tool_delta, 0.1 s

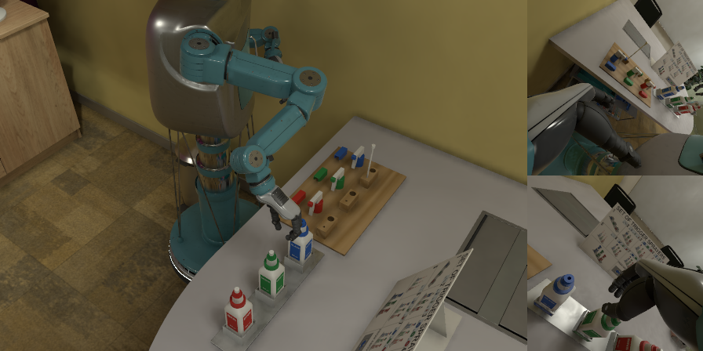R 46 1049 899, -1 100 0, 80 1 -60, 23, tips 15 28 125, 21 66 126, 4 66 126. L 17 1097 1598, -46 22 -86, -77 -58 27, 96, tips 15 12 123, 21 -106 124, 4 -106 125. Base. Camera 1281, -1 69 72, 100 1 0

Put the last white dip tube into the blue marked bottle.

R556500497500500500501t500499500i500500500m500500500 L500500500 B500500500
